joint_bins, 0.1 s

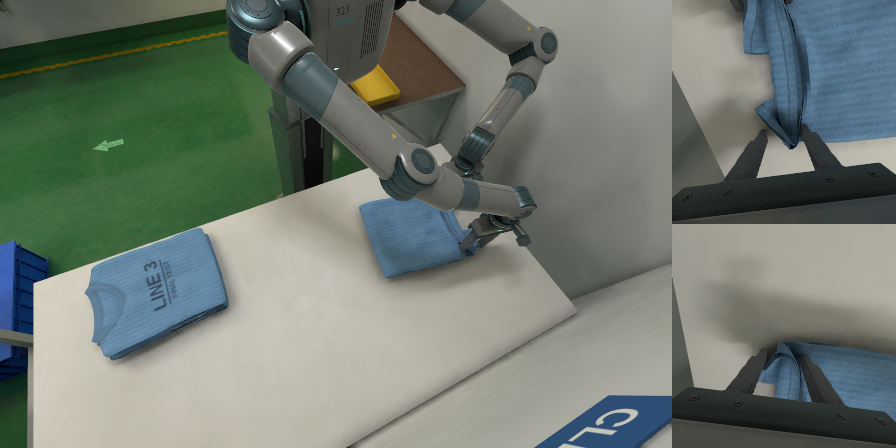R joints 69 -9 -102 45 81 -70 83, 655 111 31, -1 0 -100, -42 -91 1, 62. L joints 63 42 -102 113 59 -72 54, 464 198 32, -1 0 -100, -42 -91 1, 62. Torso joints 854. Base. Camera 664 -541 921, -35 34 -87, 64 76 5

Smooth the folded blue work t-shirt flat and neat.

130 131 129 135 128 126 132 124 130 128 129 131 130 125 129 123 128 128 128 128
